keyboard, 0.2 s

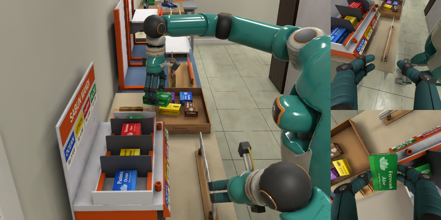R -33 487 1027, 1 100 -1, -37 0 -93, 51, tips 0 -38 146, 12 30 147, -12 30 147. L 139 480 547, -13 66 74, 98 -1 18, 49, tips 0 34 146, 12 -33 147, -12 -33 147. Base. Camera 683, 0 47 88, 100 1 0

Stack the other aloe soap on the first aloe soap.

R> a22 r11 s24 e19 x14
